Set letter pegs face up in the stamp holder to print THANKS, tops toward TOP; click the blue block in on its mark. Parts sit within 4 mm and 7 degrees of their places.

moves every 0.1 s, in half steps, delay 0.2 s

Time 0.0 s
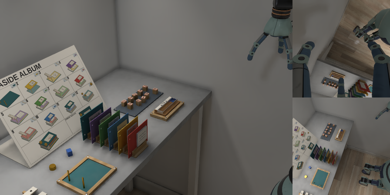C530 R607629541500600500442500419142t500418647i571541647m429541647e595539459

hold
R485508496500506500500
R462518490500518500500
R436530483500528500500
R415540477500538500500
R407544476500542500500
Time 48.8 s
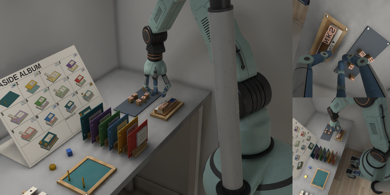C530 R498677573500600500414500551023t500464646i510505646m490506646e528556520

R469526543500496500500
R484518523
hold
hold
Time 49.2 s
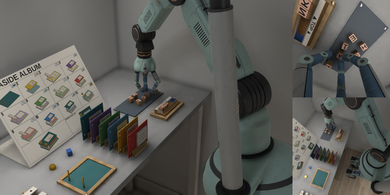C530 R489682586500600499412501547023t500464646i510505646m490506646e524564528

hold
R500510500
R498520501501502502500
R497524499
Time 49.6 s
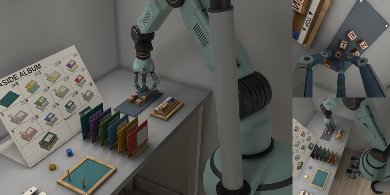C530 R489682586500600500412500547023t500464646i510505646m490506646e523565528

R499520498
R500512500
hold
hold
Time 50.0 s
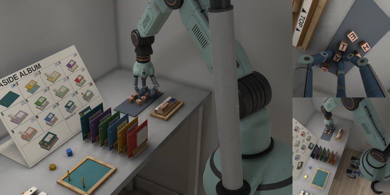C530 R489687585499600500412499548023t500464646i510505646m490506646e522566529

hold
Rt500502501i498499500m502499500
hold
Rt500503501i498499500m502499500
Rt500504500i498499500m502499500
Rt500504500i498499500
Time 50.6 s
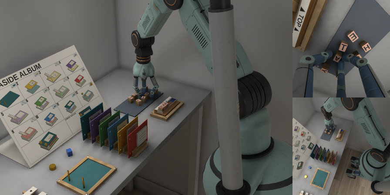C530 R489687586499600500412499548019t500467647i508504646m492505646e522566529

Rt500505500
Rt500505500i499500500
Rt500505499
hold
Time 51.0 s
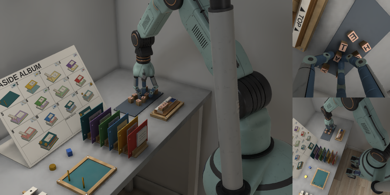C530 R489687586499600500412499548014t500473647i507504646m492504647e522566529

Rt500503499
Rt500504499
Rt500505499i499499500m502499500
R500498500t500505499
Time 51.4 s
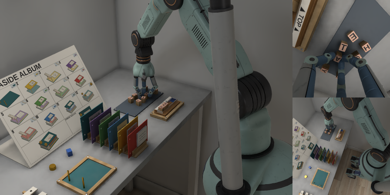C530 R489687586499600500412499548013t500475647i507505647m492505647e522566529

R500486500i498498500m502498500
R500472500i498497499m502497498
R500462500i498496498m501496498
R503458498500496500500
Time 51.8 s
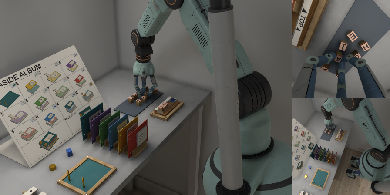C530 R489684586499600500412499548012t500476647i507505648m493505648e523565528

R515462487499476498500
R529470475499452498500
R542482462500428500500
R552490452500410500500
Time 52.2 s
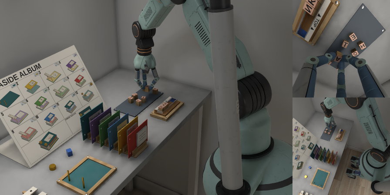C530 R492676583500600500405500531011t500476647i507504647m492504647e527559524

R557496449500404500500
R558500451499402498500
R557508452499404498500
R555512453499406498500
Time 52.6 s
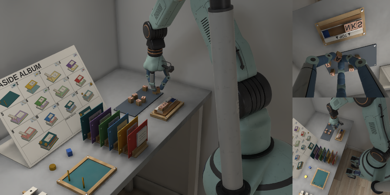C530 R505675571499600500411500455011t500476647i507504647m492504647e533552516

R543510461499424498500
R533506470500444500500
R517504486500470500500
hold
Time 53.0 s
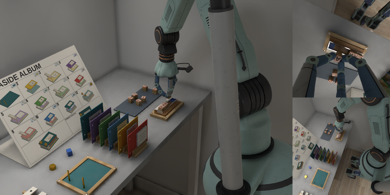C530 R513677564499600500442500419011t500476647i507504647m492504647e536548512

hold
R500500500499500498500
hold
hold
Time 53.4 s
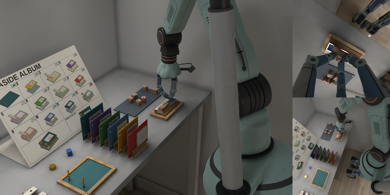C530 R514677563500600500445500416011t500476647i507504647m492504647e537548512

R499508498497500502500
R497516499492500503500
R498518501
R500516500
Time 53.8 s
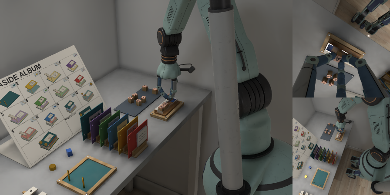C530 R514679563499600497445497416011t500476647i507504647m492504647e536549514

R500512500
R500512500
R500512500
R500510500
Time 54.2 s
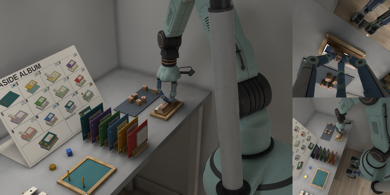C530 R514682563499600496446496416011t500476647i507504647m492504647e535551516

R500506500
R500504500
hold
hold
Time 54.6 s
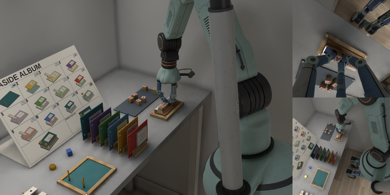C530 R514684563499600496446496416011t500476647i507504647m492504647e534551517

hold
Rt500498499i502501500m498501500
hold
Rt500497499
Rt500497499i502501500m498501500
Rt500496500i501500500m499500500
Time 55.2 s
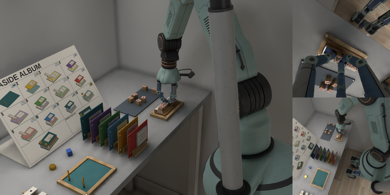C530 R514684563499600496445496416015t500474646i508505647m491505647e534551517

Rt500495501i501500500
Rt500494501
Rt500494501
Rm500501500
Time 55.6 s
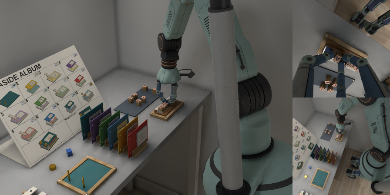C530 R514684563499600496445496416020t500469646i509505647m490505647e534551517

Rt500498500
hold
Ri501501500
R500498500
R500482500
R496468501500504500500
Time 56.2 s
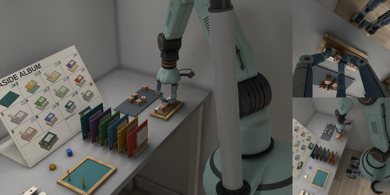C530 R514684563499600496445496416024t500464647i510506647m490506647e535551517

R480472506500524500500
R463486513500548500500
R444492521502572499500
R428494525502590499500
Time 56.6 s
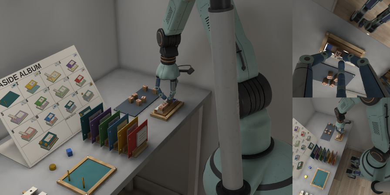C530 R511678564498600497435496424024t500464647i511506647m490506647e535550514

R423496526502596499500
R424498527502598499500
R423500528502600499500
R421504527502600499500
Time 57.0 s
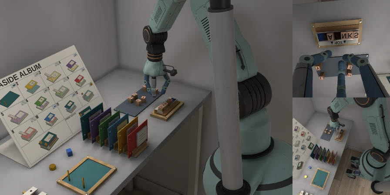C530 R494677570498600499401498488024t500464647i511506647m490506647e528554517

R421508527502598499500
R427514528500594500500
R442522522500578500500
R459526514500556500500
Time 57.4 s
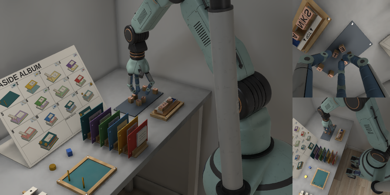C530 R477679576500600500418500558024t500464647i511506647m490506647e520562522

R477516506501530502500
R492504503
hold
R503500501500500500500
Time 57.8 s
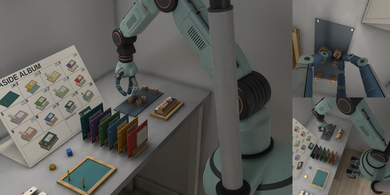C530 R471682578500600500436500577024t500464647i511506647m490506647e516567525

hold
R500502500
R500506500
R502510499
R502514499
